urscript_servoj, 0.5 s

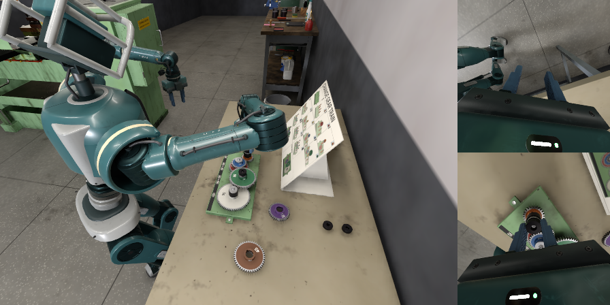R joints 106 36 -116 99 -79 71 47, 472 -164 82, 0 1 -100, 19 -98 -1, 28. L joints 119 61 -122 112 -79 80 -44, 419 293 132, 0 0 -100, 100 0 0, 46. Torso joints 392. Base. Camera -33 -674 687, 47 59 -66, 77 -64 -3
servoj([1.8452, 0.6366, -2.0267, 1.7253, -1.3824, 1.2433, 0.8198]) # right
rq_move(189) # right
servoj([2.0817, 1.0643, -2.1224, 1.9515, -1.3801, 1.3952, -0.7706]) # left
rq_move(147) # left
set_torso([0.392])
set_base([0.000, 0.000, 0.0000])

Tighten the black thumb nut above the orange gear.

servoj([1.8796, 0.6222, -2.0751, 1.7205, -1.3590, 1.2192, 1.3189]) # right
rq_move(255) # right
servoj([2.0818, 1.0632, -2.1222, 1.9520, -1.3802, 1.3951, -0.7691]) # left
set_base([0.000, 0.000, -0.0002])
